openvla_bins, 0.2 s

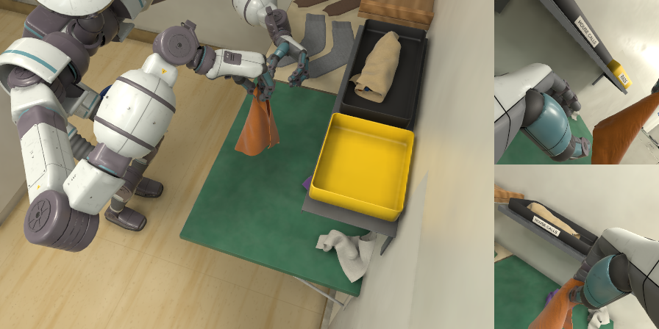R 34 -186 1037, 37 44 82, 93 -11 -36, 0, tips 19 48 154, 26 61 154, 6 62 155. L 110 -278 1297, -43 83 -35, -88 -29 39, 50, tips 21 -23 153, 30 -93 154, 6 -93 155. Base. Camera 1918, -1 -56 -83

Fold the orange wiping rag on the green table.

128 128 128 128 128 128 1 128 128 128 128 128 128 128 128 128 128 128 128 129 128 128 108 128 128 128 128 128 128 128 128 128 128 128 128
